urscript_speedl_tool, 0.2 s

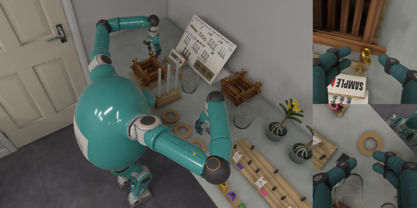R 245 972 619, 0 100 -1, -97 0 23, 25, tips 0 -22 146, 12 21 147, -12 20 146. L -12 1038 1290, 0 100 -1, -66 0 75, 46, tips 0 32 146, 12 -31 147, -12 -31 146. Base. Camera 1178, 1 78 63, 100 -1 0

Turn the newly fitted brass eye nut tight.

speedl(in_tool([0.000, 0.000, 0.000, 0.00, 0.00, 0.00]), a=5) # right
rq_move(204) # right
set_thumb([0.000, 0.000, 0.000]) # right
set_index([0.000, 0.000, 0.000]) # right
set_middle([0.000, 0.000, 0.000]) # right
speedl(in_tool([0.001, 0.004, 0.000, -0.04, 0.00, -0.81]), a=5) # left
rq_move(162) # left
set_thumb([0.000, 0.000, 0.000]) # left
set_index([0.000, 0.000, 0.000]) # left
set_middle([0.000, 0.000, 0.000]) # left
set_base([0.000, 0.000, 0.00])
